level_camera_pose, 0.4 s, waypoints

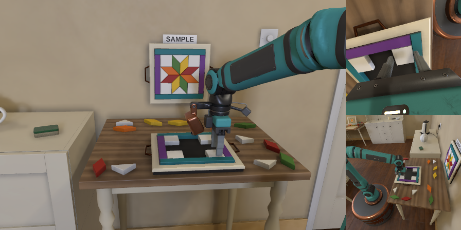R 152 372 783, 0 100 0, 10 0 -100, 54. Base. Camera 424, 0 31 95, 100 -1 0
R538593446500600500510500400054 B500500500

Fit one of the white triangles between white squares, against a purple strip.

R575592438500600500501500400054
